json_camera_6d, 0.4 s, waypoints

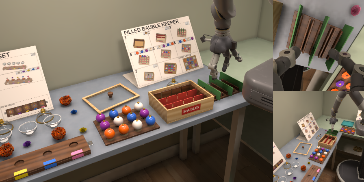R 385 -95 1224, 13 83 54, 70 -46 55, 59, tips 0 -51 176, 30 121 161, 0 31 178, -30 121 160. Base. Camera 1455, -7 -87 -49
{"arm": {"position": [0.385, -0.095, 1.224], "rotation": [-0.705, -0.307, 0.640, 0.698, -0.462, 0.547], "gripper": 0.059, "thumb": [0.000, -0.051, 0.176], "index": [0.030, 0.121, 0.161], "middle": [0.000, 0.031, 0.178], "ring": [-0.030, 0.121, 0.160]}, "base": [0.000, 0.000, 0.000]}

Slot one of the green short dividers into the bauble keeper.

{"arm": {"position": [0.431, -0.101, 1.244], "rotation": [-0.524, -0.388, 0.758, 0.841, -0.379, 0.386], "gripper": 0.026, "thumb": [0.000, -0.032, 0.176], "index": [0.030, 0.125, 0.157], "middle": [0.000, 0.016, 0.178], "ring": [-0.030, 0.124, 0.157]}, "base": [0.000, 0.000, 0.000]}
